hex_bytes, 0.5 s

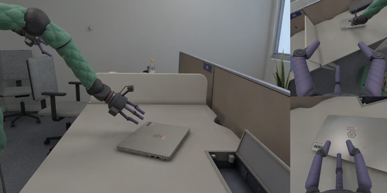R -20 359 1070, 82 57 0, 20 -29 -94, 48. L -491 64 1352, 86 46 -21, -12 -22 -97, 102. Camera 445, 0 24 97, 100 -1 0

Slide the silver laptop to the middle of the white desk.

A8742AA616B777FA3E878800800800800800800000
